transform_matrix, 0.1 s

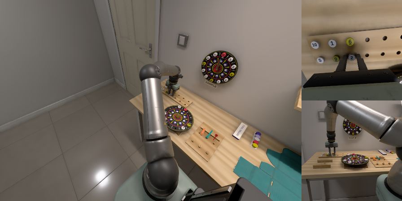R 412 -501 27, 0 0 -100, -100 -2 0, 31. Base. Camera -7 97 672, 53 -46 -72, -66 -76 0
matrix: 0.021 -1.000 -0.001 0.412 -1.000 -0.021 0.000 -0.501 0.000 0.001 -1.000 0.027; gripper: 0.031
base: 0.000 0.000 0.000

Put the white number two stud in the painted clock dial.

matrix: 0.021 -1.000 -0.001 0.413 -1.000 -0.021 0.000 -0.501 0.000 0.001 -1.000 0.027; gripper: 0.000
